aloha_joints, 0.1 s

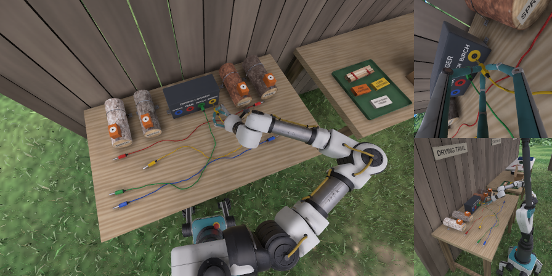R joints 123 61 -107 124 -128 48 65, 677 -134 61, 77 28 -57, -57 -12 -82, 14, tips 0 -10 199, 13 6 200, -13 6 200. Torso joints 177. Base. Camera 241 -16 846, 35 -5 -93, -15 -99 0
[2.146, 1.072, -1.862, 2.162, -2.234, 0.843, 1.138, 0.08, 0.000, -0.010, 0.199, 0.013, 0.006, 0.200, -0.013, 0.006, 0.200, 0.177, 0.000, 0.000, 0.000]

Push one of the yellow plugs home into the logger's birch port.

[2.145, 1.072, -1.861, 2.161, -2.239, 0.842, 1.140, 0.00, 0.000, -0.008, 0.199, 0.002, 0.004, 0.196, -0.002, 0.003, 0.196, 0.177, 0.000, 0.000, -0.001]
